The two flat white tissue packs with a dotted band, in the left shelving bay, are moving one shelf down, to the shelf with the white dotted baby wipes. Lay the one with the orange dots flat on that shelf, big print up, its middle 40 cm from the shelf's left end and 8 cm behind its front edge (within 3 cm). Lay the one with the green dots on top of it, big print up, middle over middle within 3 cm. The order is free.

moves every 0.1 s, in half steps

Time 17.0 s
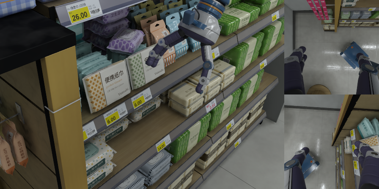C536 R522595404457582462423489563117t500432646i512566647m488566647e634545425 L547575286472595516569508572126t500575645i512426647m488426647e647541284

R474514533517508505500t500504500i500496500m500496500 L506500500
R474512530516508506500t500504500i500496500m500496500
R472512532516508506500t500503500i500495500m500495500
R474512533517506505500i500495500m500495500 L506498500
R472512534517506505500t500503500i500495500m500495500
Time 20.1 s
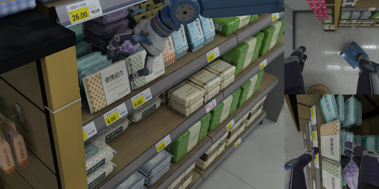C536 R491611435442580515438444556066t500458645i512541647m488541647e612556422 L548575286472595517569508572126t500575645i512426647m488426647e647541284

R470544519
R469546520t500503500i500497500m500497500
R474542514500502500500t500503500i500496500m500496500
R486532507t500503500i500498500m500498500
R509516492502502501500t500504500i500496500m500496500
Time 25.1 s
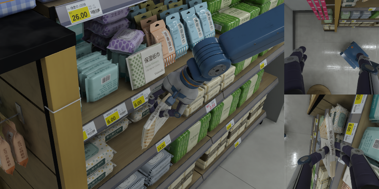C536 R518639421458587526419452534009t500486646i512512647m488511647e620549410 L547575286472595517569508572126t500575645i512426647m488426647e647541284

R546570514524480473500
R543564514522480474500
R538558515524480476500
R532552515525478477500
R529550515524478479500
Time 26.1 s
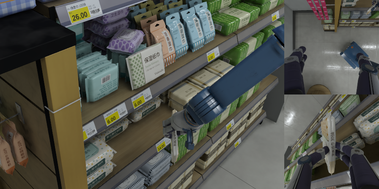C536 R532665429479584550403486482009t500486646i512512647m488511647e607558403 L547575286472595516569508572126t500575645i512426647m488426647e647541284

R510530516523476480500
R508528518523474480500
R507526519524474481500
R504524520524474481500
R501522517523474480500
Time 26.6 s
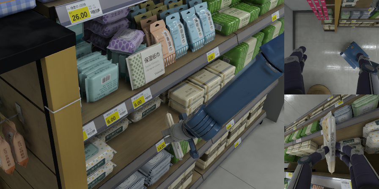C536 R532673434480576562409509460009t500486646i512512647m488511647e601564400 L547575286472595516569508572126t500575645i512426647m488426647e647541284

R500520518523476480500
R498520520524476481500
R497516519523474483500
R497516519524474481500
R496514520524476481500
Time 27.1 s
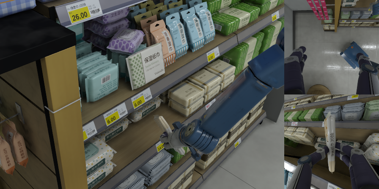C536 R530678439478566572424534445009t500486646i512512647m488511647e595571399 L547575286472595516569508572126t500575645i512426647m488426647e647541284

R496514520524476481500
R494514522524476481500
R494514522524474481500
R496512520524476481500
R496512520524476481500
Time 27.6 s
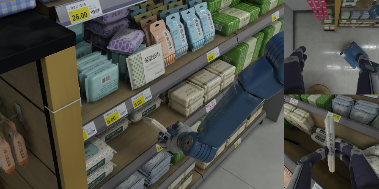C536 R528682445472554579444558441009t500486646i512512647m488511647e591578400 L547575286472595516569508572126t500575645i512426647m488426647e647541284

R497514521526476480500
R499514523526478480500
R500514524526478480500
R500516524526478480500
R503518524526478480500
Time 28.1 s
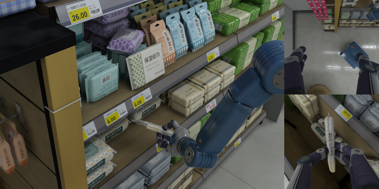C536 R526686450464541584469579447009t500486646i512512647m488512647e586586403 L547575286472595517569508572126t500575645i512426647m488426647e647541284

R504520522526478480500
R507522525527478478500
R509526526527480478500
R513528527527480478500
R516530527526480480500
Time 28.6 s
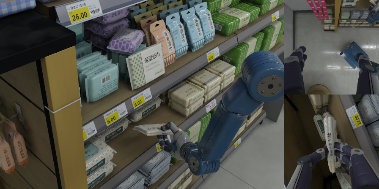C536 R527692457455530584494593464009t500486646i512512647m488512647e583596409 L547575286472595517569508572126t500575645i512426647m488426647e647541284

R519536530525478477500
R520538531525480477500
R523538531524482479500
R524534527520484483500
R517522517512490489500
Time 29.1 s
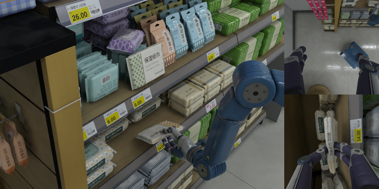C536 R531702464446522581516597484009t500486646i512512647m488512647e581607417 L547575286472595517569508572126t500575645i512426647m488426647e647541284

hold
hold
hold
hold
hold
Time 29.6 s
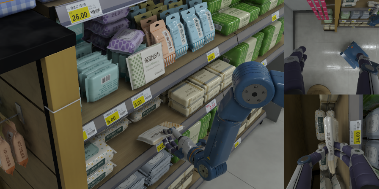C536 R531702464446522581517597484009t500486646i512512647m488512647e581609418 L547575286472595517569508572126t500575645i512426647m488426647e647541284

hold
hold
hold
hold
R498516509
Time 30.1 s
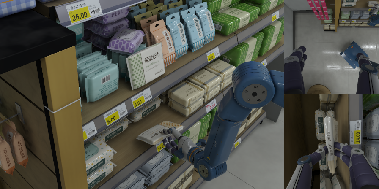C536 R531702464446522581516597484009t500486646i512512647m488512647e581609418 L547575286472595516569508572126t500575645i512426647m488426647e647541284

R491536513
R492548512
R498548506
R503546503
R504540501
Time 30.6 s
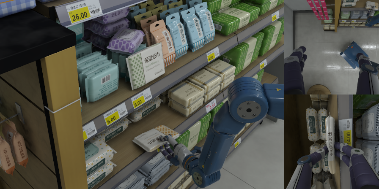C536 R529715466446522581516597485009t500486646i512512647m488512647e580621418 L547575286472595516569508572126t500575645i512426647m488426647e647541284

R504524501i500500499m500500499
R504508501t500499500i500502500m500502500
Rt500498500i500503500m500503500
Ri500503500m500503500
hold
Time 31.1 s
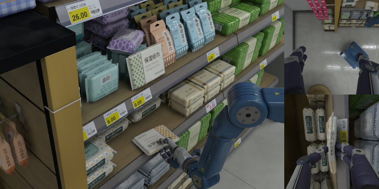C536 R529717466446522581516597484014t500484646i512515647m488515647e580624417 L547575286472595516569508572126t500575645i512426647m488426647e647541284

hold
hold
Rt500497500i500503500m500503500
R504496501
R506494500t500495500i500505500m500505500
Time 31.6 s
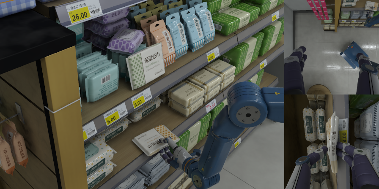C536 R529717466446522581516597484019t500481646i512518647m488518647e580624417 L547575286472595516569508572126t500575645i512426647m488426647e647541284

R506492500
R506492500t500495500i500504500m500504500
R512492495500496500500
R521492489499492502500t500496500i500504500m500504500
R530490481497486500500
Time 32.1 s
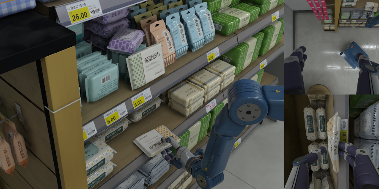C536 R531716464443523579517597484031t500475646i512523647m488523647e580622417 L547575286472595516569508572126t500575645i512426647m488426647e647541284

R537488476496482502500t500497499i500503499m500503499
R530476487493474502500
R516468500493470502500i500501500
R495474517494478500500t500499500
R481488528
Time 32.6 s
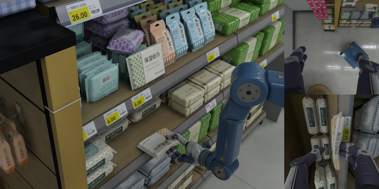C536 R534711463429526565519597483036t500473645i512526647m488526646e582615427 L547575286472595516569508572126t500575645i512426647m488426647e647541284

R471494530
R471496530
R472498529
R475498529
R486496519
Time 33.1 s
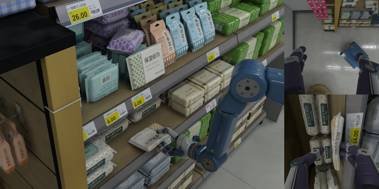C536 R526711470428526565519597483036t500473645i512526647m488526646e584615433 L547575286472595517569508572126t500575645i512426647m488426647e647541284

R498496509
hold
hold
hold
hold
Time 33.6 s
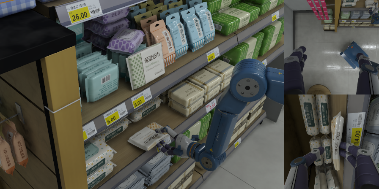C536 R525711470428526565519597483036t500473645i512526647m488526646e584615433 L547575286472595517569508572126t500575645i512426647m488426647e647541284

R505500504
hold
hold
hold
R506508500
R510520498
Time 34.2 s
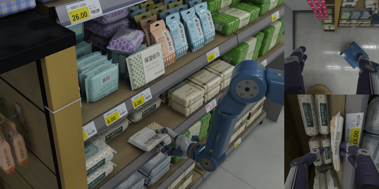C536 R526713470428526565519597483036t500473645i512526647m488526646e584616433 L547575286472595516569508572126t500575645i512426647m488426647e647541284

R512528495
R516524490
R526512480
R534496474
R528480480
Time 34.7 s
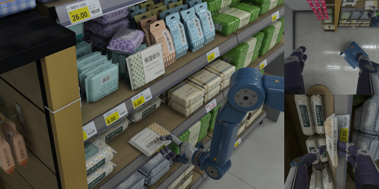C536 R531716465428526565520597483036t500473645i512526647m488526646e583620429 L547575286472595516569508572126t500575645i512426647m488426647e647541284

R514470493
R495476512
R479488524
R474496530
R474498530
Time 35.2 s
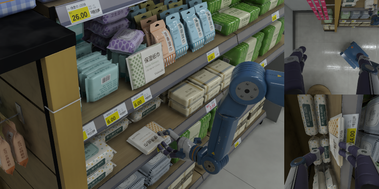C536 R527713469429526565519597483036t500473645i512526647m488526646e584616432 L547575286472595516569508572126t500575645i512426647m488426647e647541284

R475496529
R478496526
R487496518
hold
hold
hold
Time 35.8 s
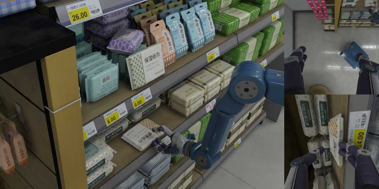C536 R522713473428526565520597483036t500473645i512526647m488526646e584617434 L547575286472595516569508572126t500575645i512426647m488426647e647541284

R519488487t500499500i500501500m500501500
R535478475499502502500t500498500i500502500m500502500
R541466472493510505500
R534456479485518508500t500498500i500503500m500503500
R523448489481524510500
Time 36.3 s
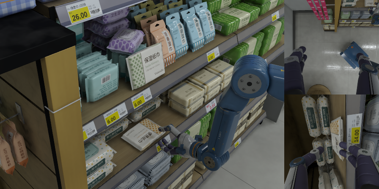C536 R529707468432528568515596476040t500471645i512528647m488528646e584610432 L547575286472595516569508572126t500575645i512426647m488426647e647541284

R515444498477526511500t500498500i500502500m500502500
R511442499475528513500
R513442498475528513500t500498500i500502500m500502500
R515436495476528516500
R517432493476526516500t500498500i500502500m500502500
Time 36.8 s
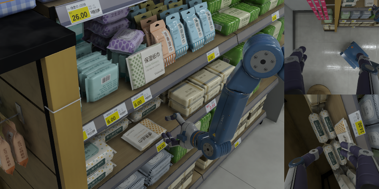C536 R532693467445536575496589454045t500469645i512530647m488530646e588592430 L547575286472595516569508572126t500575645i512426647m488426647e647541284

R515432492476526519500
R515430492477526520500t500498500i500502500m500502500
R515428492479526521500m500501500
R512428492479524521500m500502500
R512428492479524521500t500499500m500501500
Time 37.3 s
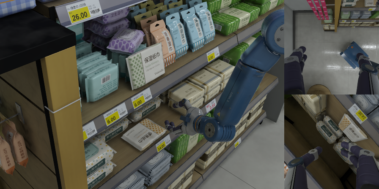C536 R535675464454544577470574440049t500467645i512532647m488532646e597574428 L547575286472595516569508572126t500575645i512426647m488426647e647541284

R511426494479524524500t500498500i500501500m500502500
R511430494479524524500m500501500
R510428495480524525500i500502500m500502500
R510432495480522525500m500501500
R510432495480522525500t500499500i500502500m500501500
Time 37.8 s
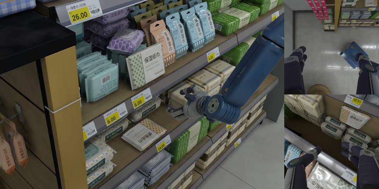C536 R536658461460549577443553437052t500465645i512534647m488534646e609560427 L547575286472595516569508572126t500575645i512426647m488426647e647541284

R508434497480522525500m500501500
R507438498482522527500t500498500m500502500
R506440500482522527500i500501500
R503442500480522525500i500502500
R503446500480522525500
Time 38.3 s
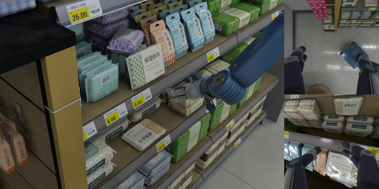C536 R537642460463554575422526443055t500463645i512535647m488535646e620552427 L547575286472595516569508572126t500575645i512426647m488426647e647541284

R503448500480522525500t500499500m500501500
R503450503478522526500
R503452503478520526500t500499500i500501500m500501500
R500454503478520526500
R500456503478522526500t500498500i500501500m500502500
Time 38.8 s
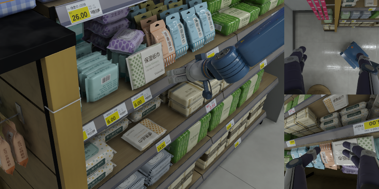C536 R536630459463560571410497456057t500463645i512537647m488536646e629548428 L547575286472595516569508572126t500575645i512426647m488426647e647541284

R500460503476522524500i500501500
R497462503476520524500i500502500
R496464505476520521500
R498466506476520521500m500501500
R496470507474520520500
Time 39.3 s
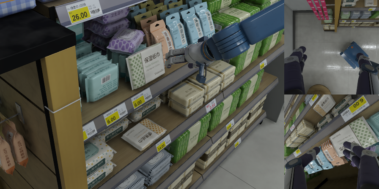C536 R534621460463567564407470477060t500461645i512538647m488538646e634547431 L547575286472595517569508572126t500575645i512426647m488426647e647541284

R495472506473520522500t500499500i500501500m500501500
R493474508474520520500
R493474508474522520500t500498500i500501500m500502500
R492474509473522519500i500501500
R489476509472522520500
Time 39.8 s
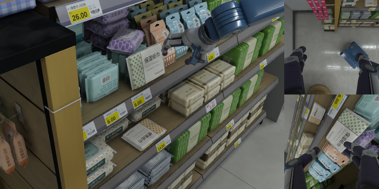C536 R531614461461574554413451504063t500460645i512539647m488539646e637547435 L547575286472595517569508572126t500575645i512426647m488426647e647541284

R488480511473520519500i500501500
R489482512473520519500t500499500i500502500
R488482514471522517500
R487482515471522517500t500499500m500501500
R484486518471522517500
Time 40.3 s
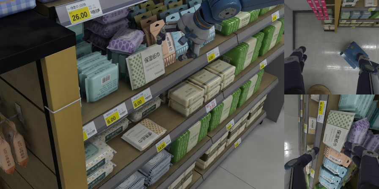C536 R526610463458580542425443533065t500459645i512541647m488540646e636549440 L547575286472595517569508572126t500575645i512426647m488426647e647541284

R486488519471522517500t500499500i500501500m500502500
R486490519474520514500
R488490516477516511500
R496494510485510508500
hold
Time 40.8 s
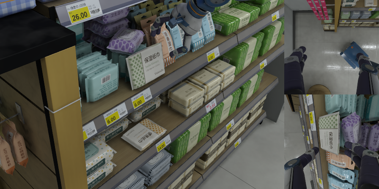C536 R521608467454583532438444555066t500458645i512541647m488541646e634552444 L547575286472595516569508572126t500575645i512426647m488426647e647541284

R507498501500502500500
hold
R507500501
hold
R509500502
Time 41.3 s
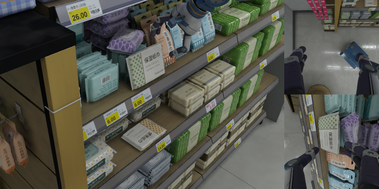C536 R521608466454583532438444556066t500458645i512541647m488541646e634552444 L547575286472595517569508572126t500575645i512426647m488426647e647541284

R503508505t500503500i500498500m500498500
R492524512t500506500i500495500m500495500
R481540518500502500500t500502500i500499500m500499500
R476550524t500505500i500496500m500496500
R476550524500502500500t500501500i500499500m500499500
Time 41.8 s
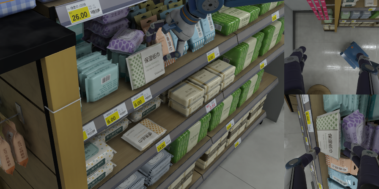C536 R516615469454583532439444556060t500462645i512538647m488539646e629555445 L547575286472595517569508572126t500575645i512426647m488426647e647541284

R483546520500502500500t500504500i500496500m500497500
R500528503t500504500i500495500m500496500
R522512484i500495500m500495500
R538498472t500505500i500495500m500495500
R545496470i500495500m500495500
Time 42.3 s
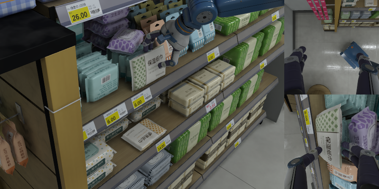C536 R516621469454583532439444556050t500467645i512533647m488534646e628556445 L547575286472595516569508572126t500575645i512426647m488426647e647541284

R541498475500502500500t500504500i500495500m500495500
R533504481t500504500i500495500m500495500
R524510484t500504500i500495500m500495500
R521512489t500504500i500495500m500495500
R515510495t500504500i500495500m500496500
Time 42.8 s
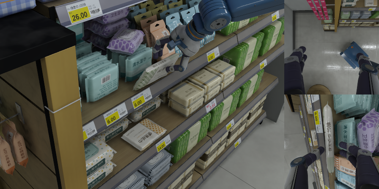C536 R522623463454583533440444557037t500473645i512526647m488527646e633554446 L547575286472595516569508572126t500575645i512426647m488426647e647541284

R514504499t500504500i500495500m500496500
Rt500504500i500495500m500496500
R509498502t500504500i500495500m500496500
R506496502t500504500i500495500m500496500
Rt500504500i500495500m500496500
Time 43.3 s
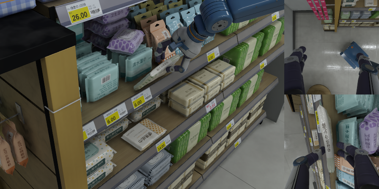C536 R523623462454583533439444557025t500478645i512520647m488522646e633554446 L547575286472595516569508572126t500575645i512426647m488426647e647541284

R506494502t500504500i500495500m500496500
R507492504t500504500i500495500m500496500
R511482499t500505500m500496500
R518468495m500496500
R527464484t500501500m500499500
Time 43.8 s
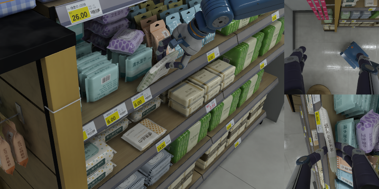C536 R523620462454583533439444557015t500484646i512514647m488517646e635553445 L547575286472595516569508572126t500575645i512426647m488426647e647541284

R539478473t500503499i500496499m500498500
R538492475t500507498i500493498m500495499
R523500489t500509497i500492497m500494498
hold
Rt500505498i500495499
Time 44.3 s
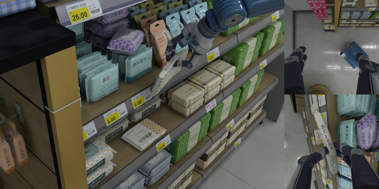C536 R528617457454583533440444557007t500488645i512510646m488513646e639551444 L547575286472595516569508572126t500575645i512426647m488426647e647541284

Rt500503499i500497500m500498500
Rt500502499i500498500m500499500
R510496501t500501500i500499500m500500501
R510496501t500501500
Rt500501500i500499500
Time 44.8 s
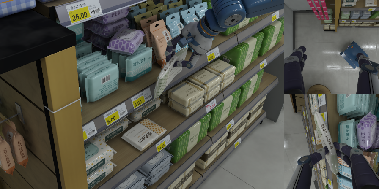C536 R528617457454583533439444557009t500486645i512510647m488514647e640550444 L547575286472595517569508572126t500575645i512426647m488426647e647541284

hold
hold
hold
hold
Rt500501500m500499500
